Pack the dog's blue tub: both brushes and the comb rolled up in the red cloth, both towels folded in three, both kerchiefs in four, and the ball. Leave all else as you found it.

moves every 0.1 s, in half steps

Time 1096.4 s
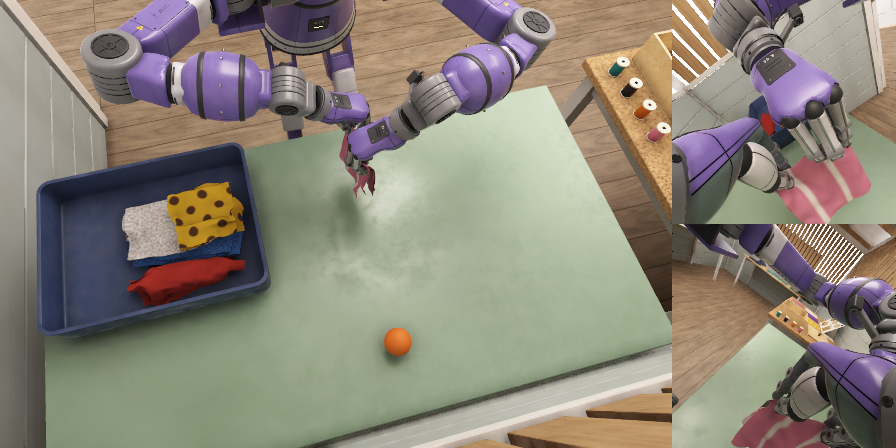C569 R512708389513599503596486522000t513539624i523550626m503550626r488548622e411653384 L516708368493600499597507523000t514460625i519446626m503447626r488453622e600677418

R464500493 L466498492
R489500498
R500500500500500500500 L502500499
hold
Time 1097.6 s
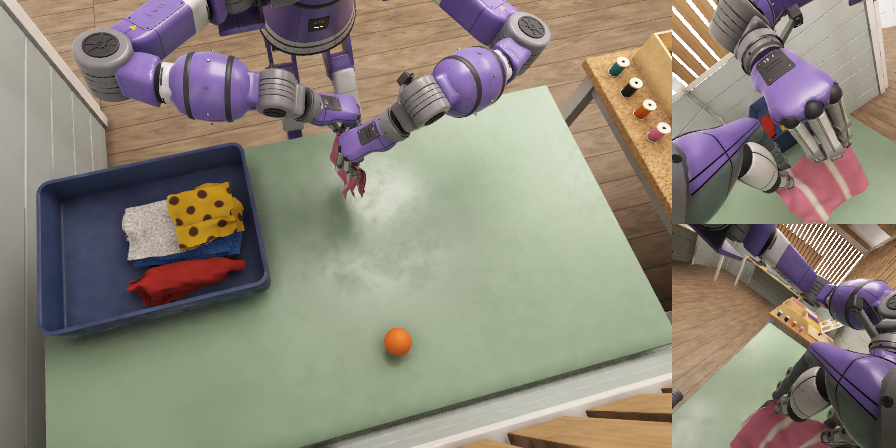C569 R509708388514599503596486523000t513539624i523550626m503550626r488548622e406655386 L513708367493600498597507523000t514460625i519446626m503447626r488453622e597677416

hold
hold
hold
hold
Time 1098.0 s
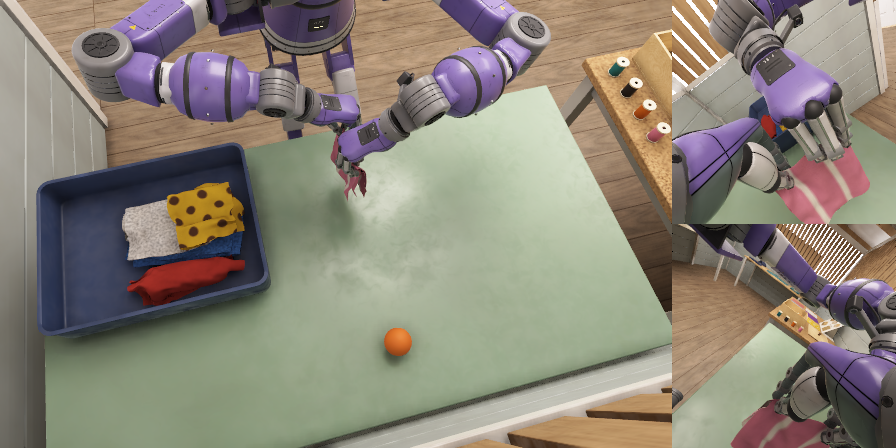C569 R509708388514599503596486523000t513539624i523550626m503550626r488548622e406655386 L513708367493600498597507523000t514460625i519446626m503447626r488453622e597677416

hold
hold
hold
hold
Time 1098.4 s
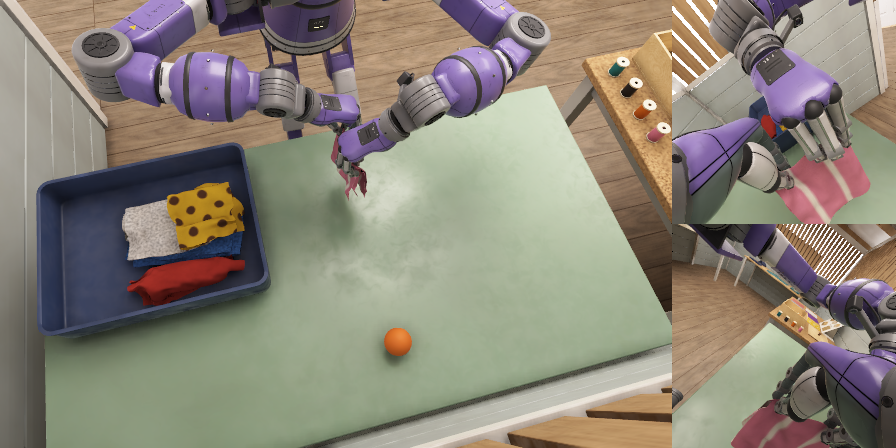C569 R509708388514599503596486523000t513539624i523550626m503550626r488548622e406655386 L513708367493600498597507523000t514460625i519446626m503447626r488453622e597677416

hold
hold
hold
hold
